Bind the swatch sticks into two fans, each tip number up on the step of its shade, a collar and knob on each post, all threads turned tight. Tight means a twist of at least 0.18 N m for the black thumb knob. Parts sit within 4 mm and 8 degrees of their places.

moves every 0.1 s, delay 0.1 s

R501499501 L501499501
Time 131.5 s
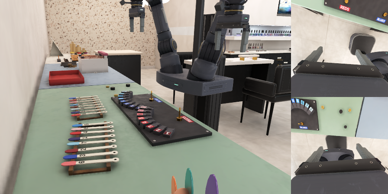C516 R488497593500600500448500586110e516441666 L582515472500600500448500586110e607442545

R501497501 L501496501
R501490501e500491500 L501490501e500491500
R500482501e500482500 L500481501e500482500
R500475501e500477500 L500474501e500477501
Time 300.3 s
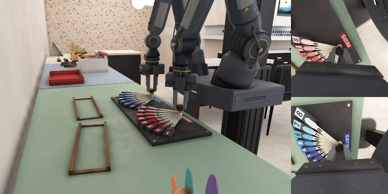C516 R509566513500600500596500528025e530432517 L534566450500600500593500462024e555438421

R501500501501553500500 L500500501500552500500
R501500501501554500500 L500500501500554500500
R500500501500553500500 L500500501500552500500
R500500501500554500500 L500500501500552500500
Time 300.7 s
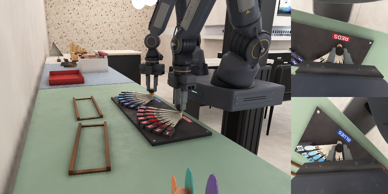C516 R509566513500600500587500451025e536434509 L534566450500600500540500408024e555441416

R500500501500553500500 L500500501500552500500
R500500501500555500500 L500500501500554500500
R500500501500555500512 L500500501500554500512e501510485
R500500501500554500500 L500500501500553500500
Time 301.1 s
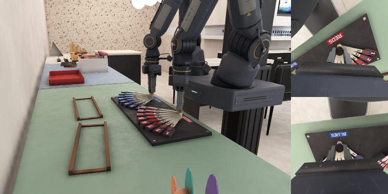C516 R509566513500600500526500403025e543438499 L534566450500600500465500406024e556444411

R500500501500550500500 L500500501500549500500
R500500501500532500500 L501500501500531500500
R501500501500513500500 L501499502500512500500
hold
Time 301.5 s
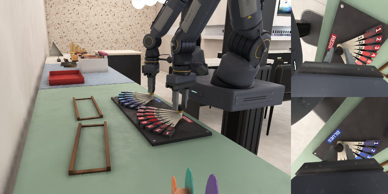C516 R509566513500600500469500405037e549443493 L534567450500600500420500440036e556447407

L501500501500500500500
hold
hold
hold
hold
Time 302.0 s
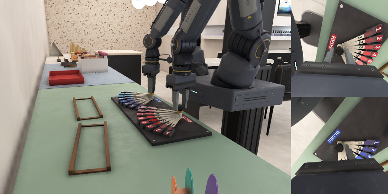C516 R509566513500600500468500405037e549443492 L534567450500600500420500440036e556447407

R501500501500478500500 L500499501500479500500
R501500501500455500500 L500499501500457500500
R500499501500446500500 L500499501500448500500
R500499501500446500500 L501499501500448500500
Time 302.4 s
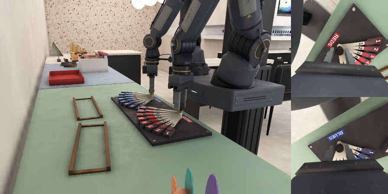C516 R509566513500600500510500401037e546441496 L534567450500600500450500414036e556446408

R501500501500447500500 L501499501500448500500
R501500501500446500500 L501499501500447500500
R500499501500445500500 L500500501500446500500
R500499501499446500500 L501500500499447500500
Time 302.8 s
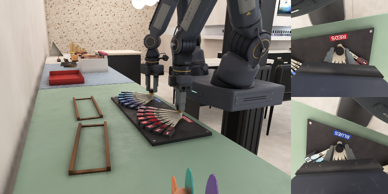C516 R509566513500600500577500437037e539436504 L534566450500600500523500403036e556443413

R501500500499446500500 L501499500499447500500
R501500501500446500500 L501499501500447500500
R501499501500445500500 L501500501500447500500
R501499501500446500500 L501500500500448500500
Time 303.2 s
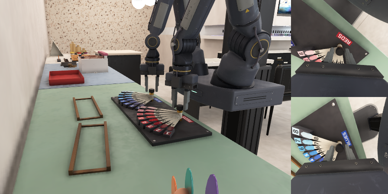C516 R509566513500600500599500512037e533433513 L534567450500600500585500447036e555440418

R500500501500446500500 L500499501500447500500
R501500500500446500500 L501499501500446500500e498495511
R500499500500448500500 L501500500500448500500
R501499501500447500500 L501500500500448500500
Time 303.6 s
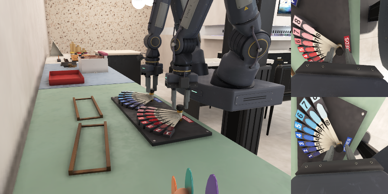C516 R509566513500600500561500579037e528432519 L534566450500600500598500522036e554437423

R501500501500447500500 L501499501500448500500
R501500501500446500500 L500499501500447500500
R501499500500446500500 L500500501500447500500
R501499500500446500500 L501500500500448500500
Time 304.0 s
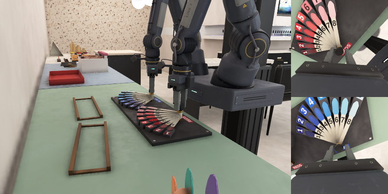C516 R509566513500600500477500597037e523431525 L534567450500600500546500589036e553434432

R501500500500446500500 L501499500500448500500
R501500501500446500500 L501499501500448500500
R500499501500446500500 L501500501500447500500
R500499501500446500500 L501500501500447500500
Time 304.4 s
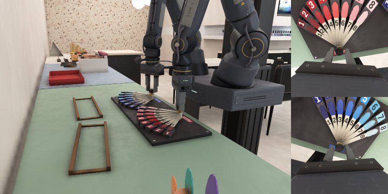C516 R509566513500600500414500551037e519432531 L534567451500600500471500596036e553433440

R501500500500447500500 L501499500500448500500
R501500500500447500500 L501499500500449500500
R501499500500447500500 L501500500500449500500
R501499500500446500500 L501500501500447500500
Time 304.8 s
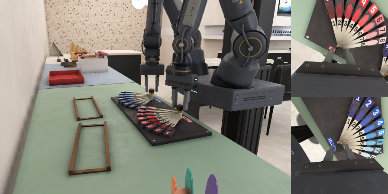C516 R509566513500600500401500485037e515433535 L534566450500600500418500557036e552432445

R501500501500445500500 L500499501500447500500
R501500501500446500500 L501499500500448500500
R501499500500447500500 L501500500500449500500
R501499500500447500500 L501500500500449500500
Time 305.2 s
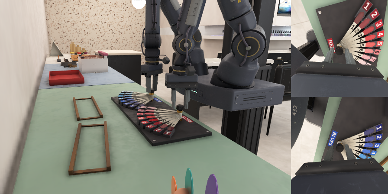C516 R509566513500600500443500418037e510435542 L534566450500600500402500482036e552431452

R500500500499447500500 L501500500500448500500e499501510
R501500500499447500500 L501500501500449500500
R501500500500446500500 L501499500500448500500
R501499500500446500500 L501499500500448501500
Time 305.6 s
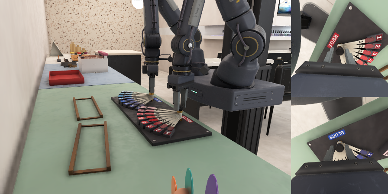C516 R509566513500600500518500402037e506438548 L534567451500600500441500419036e551432457

R501499500500446500500 L501500500500447500500
R501499500500445500464 L501500501500447500464
R501500500500446500500 L500499501500449500500
R501500500499450500500 L501499500500453500500e498506528
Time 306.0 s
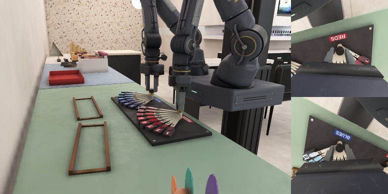C516 R509566513500600500588500452031e501441554 L534567451500600500524500403036e550433466

R501500500500467500500 L501499500500469500500
L501500500500488500500
hold
hold
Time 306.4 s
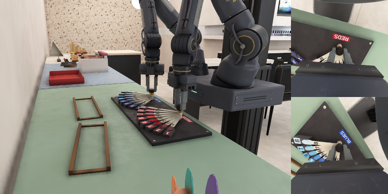C516 R509566513500600500598500479024e500443555 L534566450500600500550500413024e550434472

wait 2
R501500501500522500500 L501500501500522500500
R501500501500544500500e508492490 L501500501500544500500
R501500501500555500500 L501500501500554500500
R501500501500555500500 L501500501500553500500
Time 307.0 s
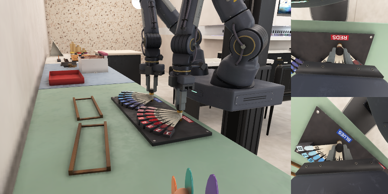C516 R509566513500600500582500442024e503440552 L534566450500600500512500401024e551433466

R501500501500554500500 L501500501500553500500
R501500501500555500500 L500500501500555500500
R501500501500554500500 L500500501500554500500
R501500501500554500500 L500500501500553500500
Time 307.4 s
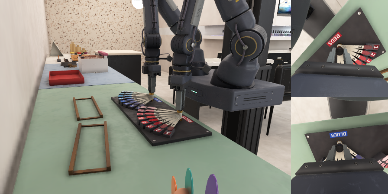C516 R509566513500600500525500403024e505438549 L534567450500600500447500415024e551432461

R501500501500555500500 L500500501500553500500
R501500501501555500500 L500500501501553500500
R501500501501554500500 L500500501501553500500
R501500501501553500500 L500500501501553500500
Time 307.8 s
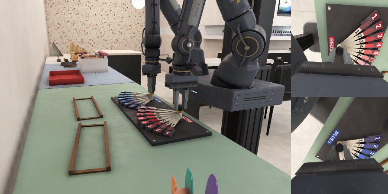C516 R509566513500600500448500415024e509435543 L534567450500600500403500476024e551432455

R501500501501555500500 L500500501500554500500
R501500501500554500500 L500500501500553500500
R501500501500554500500 L500500501500553500500
R501500501500555500500 L500500501500554500500
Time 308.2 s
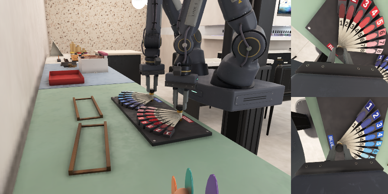C516 R509566513500600500403500477024e514433537 L534567450500600500413500550024e552432449

R501500501500554500500 L500500501500553500500
R501500501500554499500 L500500501500553500500e501503479
R501500501500554499500 L500500501500552500500
R501500501500553500500 L500500501500552500500
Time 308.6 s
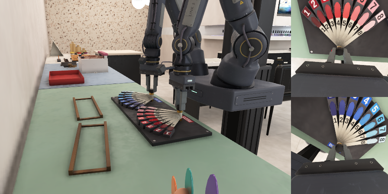C516 R509566513500600500416500554024e519432531 L534567450500600500474500597024e553432442

R501500501500554500500 L500500501500554500500
R500500501500553500500 L500500501500552500500
R500500501500555500500 L500500501500553500500
R500500501500554500500 L500500501500552500500
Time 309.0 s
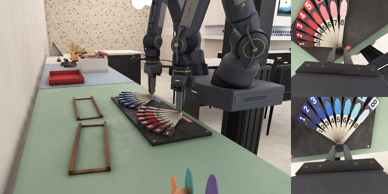C516 R509566513500600500479500598024e523432526 L534567450500600500549500587024e553434434

R500500501500554500500 L500500501500553500500
R500500501500554500500 L500500501500553500500
R500500501500555500500 L500500501500553500500
R500500501500554500500 L500500501500553500500
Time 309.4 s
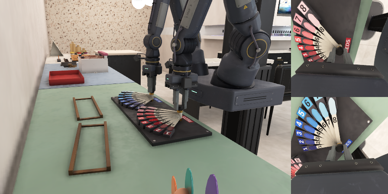C516 R509566513500600500555500583024e526432521 L534567450500600500596500529024e554436426

R500500501500555500500 L500500501500553500500
R501500501500554500500 L500500501500553500500
R501500502500553500500 L500500501500552500500
R501500502501553500500 L500500501500552500500
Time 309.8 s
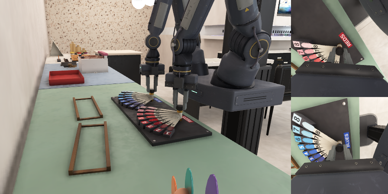C516 R509566513500600500598500518024e531433515 L534567450500600500588500453024e555439420

R501500502501554500500 L500500501500553500500
R501500502500554500500 L500500501500553500500
R501500501500554500500 L500500501500553500500
R501500502500553500500 L500500501500552500500
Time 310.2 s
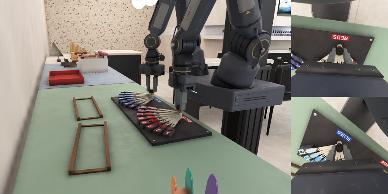C516 R509566513500600500576500435024e539436505 L534567450500600500522500402024e555443413

R501500502500554500500 L500500501500553500500
R501500502500554500512 L500500501500553500512
R501500501500554499500 L500500501500552500500
R501500501500551499500 L500500501500549500500
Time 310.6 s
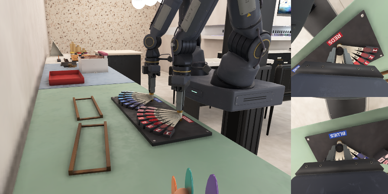C516 R509566513500600500517500401024e544440498 L534567450500600500456500410024e556445410

R501500501501531500500 L500500501500530500500
R500500501501512500500 L502500501500512500500
L502499501500502500500
L501499501
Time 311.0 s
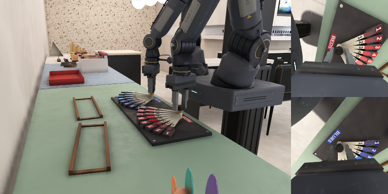C516 R509566513500600500468500405036e549444492 L534567450500600500420500440036e556446408

hold
R501499501
hold
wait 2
R501500501500478500500 L501500501500479500500
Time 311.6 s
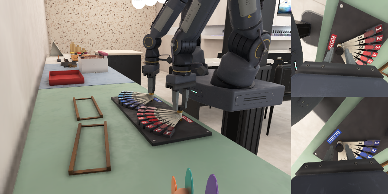C516 R509566513500600500469500405036e549443492 L534567450500600500420500440036e556446408

R501500501500456500500 L501500501500457500500
R501500501499446500500 L500499501500447500500
R500500501499447500500 L500499501500448500500
R500499501500447500500 L500499501500448500500
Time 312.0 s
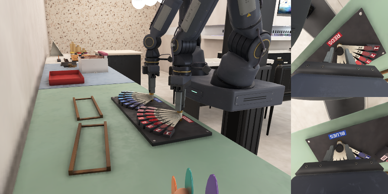C516 R509567513500600500529500404036e544439498 L534567450500600500467500406036e556445410

R501499501500446500500 L501499501500448500500
R501499501500446500500 L501499501499448500500
R501500501500445500500 L501500501499447500500
R500500501500446500500 L500500500500447500500
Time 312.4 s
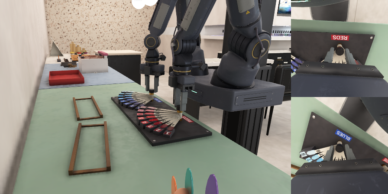C516 R509566513500600500593500463036e535434509 L534567451500600500550500414036e555441417

R500499500499447500500 L501499500500448500500
R501499500499447500500 L501499501500448500500
R501500501500446500500 L501500501500447500500
R501500501500447500500 L501500501500448500500
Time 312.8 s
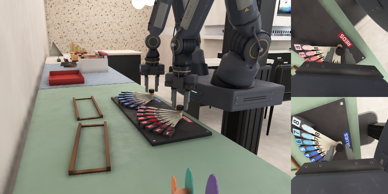C516 R509566513500600500595500531036e531433515 L534567451500600500593500464036e555439420

R500499500500447500500 L501499500500448500500
R501499501500446500500 L501499501500447500500
R501500501500447500500 L501500501500448500500
R501500501500446500500 L501500501500447500500
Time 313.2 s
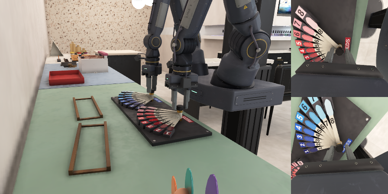C516 R509566513500600500545500590036e526432520 L534567450500600500592500540036e554436427

R500500500500447500500 L500500500500448500500
R501499500500447500500 L501499500500448500500
R501499500500446500500 L501499500500448500500
R501499501500446500500 L501500501500448500500
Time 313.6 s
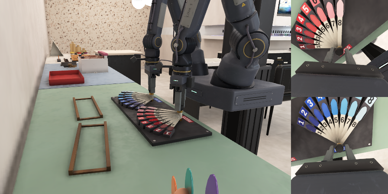C516 R509566513500600500458500591036e522432527 L534567450500600500529500596036e553433436

R501500501500447500500 L501500501500448500500
R501500501500447500500 L500499500500447500500
R501500501500447500500 L501499500500449500500
R501499500500446500500 L501500501500448500500e498499511
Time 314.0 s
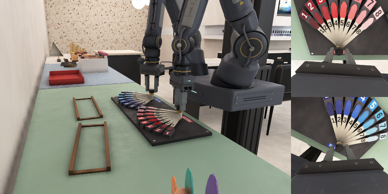C516 R509566513500600500410500543036e519432531 L534567450500600500462500593036e552432442

R500499500500447500500 L501500501500449500500
R500499500500447500500 L501499500500448500500
R501500500500446500500 L500499500500448500500
R501500501500445500500 L501500500500447500500
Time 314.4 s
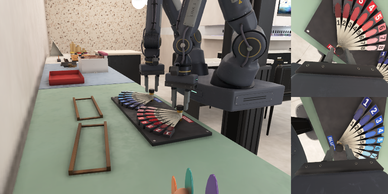C516 R509566513500600500406500467036e514433537 L534567450500600500409500542036e552432447

R501500501500446500500 L501500500500447500500
R501499500499447500500 L501499501500449500500
R501499500499446500500 L501499501500448500500
R501500500500447500500 L501500500500448500500
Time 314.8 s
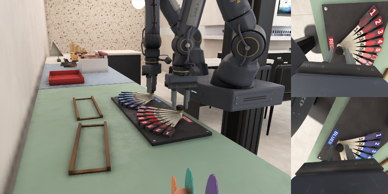C516 R509566513500600500459500409036e509436543 L534567451500600500406500465036e551432454

R501500500500447500500 L501500500500449500500
R501500500500447500500e492505509 L501499500500449501500
R501499500500447500500 L501499500500448501500
R501499500500446500500 L501500500500448500500
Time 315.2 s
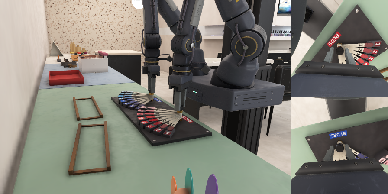C516 R509567513500600500535500406036e505438549 L534567451500600500457500410036e551432460

R501500500499446500464 L501500501500449500464
R501500500499445500500 L500500500500448500500e498504519
R501499501500449500500 L501499500500451500500
R501499500500468500500 L501499500500468500500
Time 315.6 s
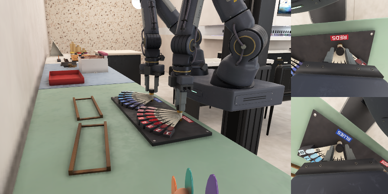C516 R509566513500600500591500459036e501441553 L534567450500600500531500405033e550433467

R501500500500488500500
hold
hold
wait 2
R500500500500523500500 L501499502500523500500
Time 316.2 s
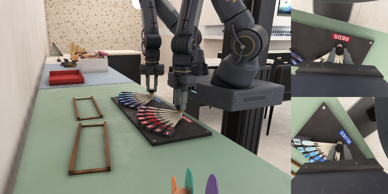C516 R509566513500600500597500478025e500442555 L534567450500600500549500413024e550434471

R500500500500545500500 L501500502500544500500
R500500500500554500500 L501499502500553500500
R500500500500555500500 L501499502500555499500
R500500500500555500500 L501499502500555499500
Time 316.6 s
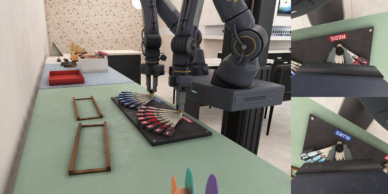C516 R509566513500600500566500425025e503440551 L534567450500600499492499400024e551433464

R500500501501555500500 L501499502501554500500
R500500501501556500500 L501499501501555500500
R500500501501555500500 L501499501501555500500
R500500501501556501500 L501499501501556500500
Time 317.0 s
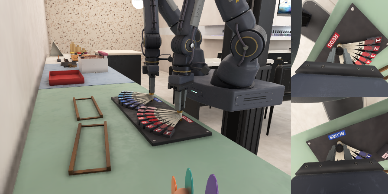C516 R509566513501600500504500400025e506438548 L534567450500600499432499427024e551432459

R500500501501556501500 L501499501500554500500
R500500501501555500500 L501499501500553500500
R500500502501556500500 L500499501500553500500
R500500502501555500500 L500499501500552500500
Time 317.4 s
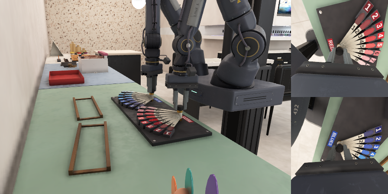C516 R509566513500600499430500429025e510435542 L534567450500600500400500499024e551432453

R500500502501555500500 L500499501500553499500
R500500502501555500500 L500499501500553499500
R501500502501555499500 L500499501500552500500
R501500502501556499500 L500499501500553500500
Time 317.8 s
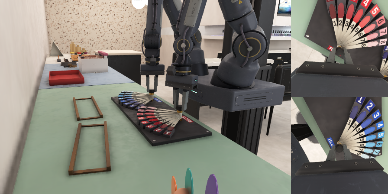C516 R509566513500600499400500500025e515433535 L534567450500600500428500569024e552432447

R501500502501556499500 L500499501500553500500
R501500502500555500500 L500499501500553500500e501503479
R501500502500555500500 L500499501500552500500
R501500502500555500500 L500499501500552500500
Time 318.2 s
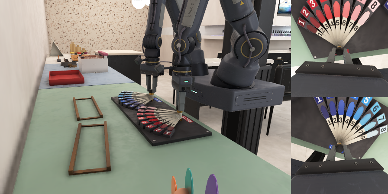C516 R509567513500600500431500572025e519432529 L534567450500600500498500600024e552433440

R501500502500555500500 L500499501500552500500
R501500501500555500500 L500499501500553500500
R501500501500555500500 L500499501500553500500
R501500501500555500500 L500499502500553500500
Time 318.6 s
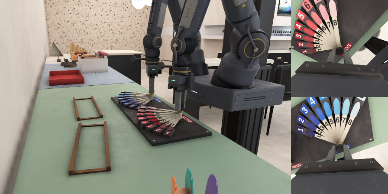C516 R509567513500600500504500600025e523432524 L534567450500600500568500573024e553435432

R501500501500554500500 L500499502500553500500
R501500501500553500500 L500499502501552500500
R501500501500554500500 L500499502501552500500
R501500501500554500500 L500499502500552500500
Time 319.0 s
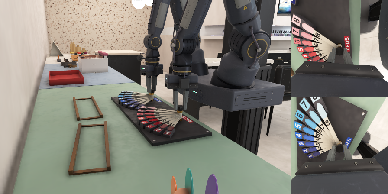C516 R509567513500600500581500559025e528432518 L534567450500600500600500495024e554438423

R501500501500555500500 L500499502500554500500
R501500501500555500500 L500499502500554500500
R501500501500554500500 L500499502501553500500
R501500501500555500500 L500499501501553500500
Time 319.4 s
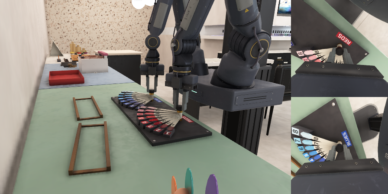C516 R509567513500600500600500492025e532433513 L534567450500600499574500433024e554440418

R500500501500554500500 L500499501500552500500
R500500501500553500500 L500499501500552500500
R500500501500555500500 L500499501500553500500
R500500501500554500500 L500499501500552500500
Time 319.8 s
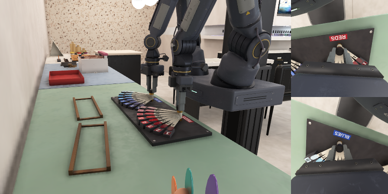C516 R509567513500600500563500423025e539436504 L534567450500600500505500400024e555443413

R500500501500551500500 L501500501500550500500
R500500501500532500500 L501500501500533500500
L501500501500513500500
R500500501500504500500
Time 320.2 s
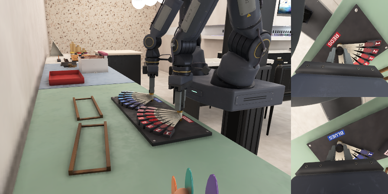C516 R509567513500600500503500400025e545440497 L534567450500600500444500417024e555445410

hold
hold
hold
hold
R500500501500512500500 L501500501500510500500
